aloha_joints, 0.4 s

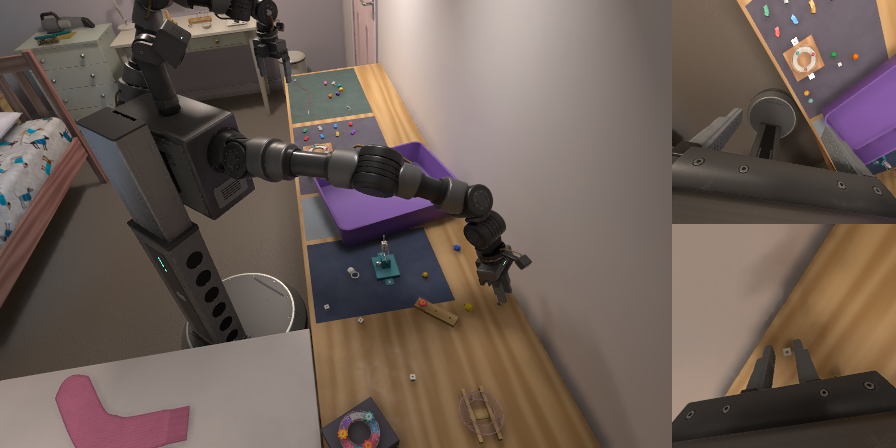R joints -27 104 -26 53 -40 16 -16, 240 -945 48, -1 -42 -91, -100 1 0, 26. L joints 156 -9 -135 89 -26 65 -159, 457 -17 368, 0 0 -100, 0 -100 0, 110. Torso joints 635. Base. Camera -482 -1017 926, 55 47 -69, 59 -81 -8
[2.724, -0.162, -2.349, 1.559, -0.455, 1.137, -2.771, 1.00, -0.473, 1.808, -0.456, 0.929, -0.696, 0.282, -0.279, 0.24, 0.635, 0.000, 0.000, 0.000]

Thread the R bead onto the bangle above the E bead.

[2.724, -0.162, -2.349, 1.558, -0.455, 1.137, -2.771, 1.00, -0.553, 1.784, -0.391, 0.923, -0.675, 0.265, -0.269, 0.24, 0.635, 0.000, 0.000, 0.000]
